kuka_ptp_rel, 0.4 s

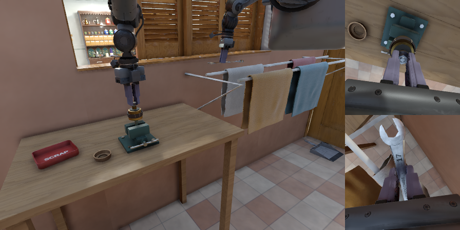R joints 2 119 -11 133 -55 13 -74, 339 -410 257, 12 7 -99, 50 -87 0, 18. L joints 103 37 -115 97 -72 8 -56, 510 227 175, 0 0 -100, -41 -91 0, 16. Torso joints 449. Base. Camera 65 742 370, 45 -82 -36, -88 -46 -4

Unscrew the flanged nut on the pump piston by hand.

R: GRIP(7.7)
L: PTP_REL {A1 0.03, A2 0.06, A3 -0.03, A4 0.07, A5 0.09, A6 -0.05, A7 49.52}
L: GRIP(9.2)
